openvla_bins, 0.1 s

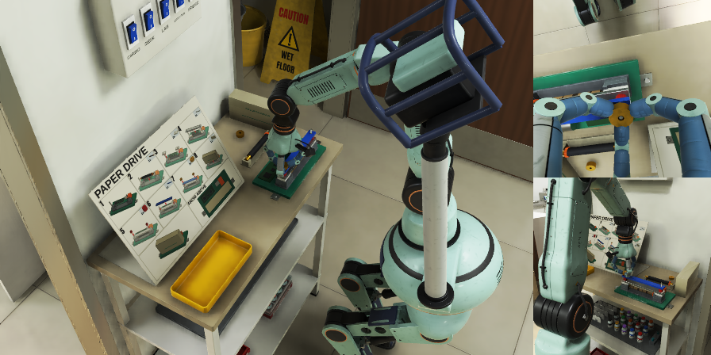R 47 -27 1670, 0 69 73, -94 25 -23, 20, tips 0 -19 131, 15 9 132, -16 9 132. Base. Camera 1272, 0 -69 -72

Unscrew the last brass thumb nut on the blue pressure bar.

128 128 128 128 97 96 10 128 128 128 128 128 128 128 128 128 128 128 128
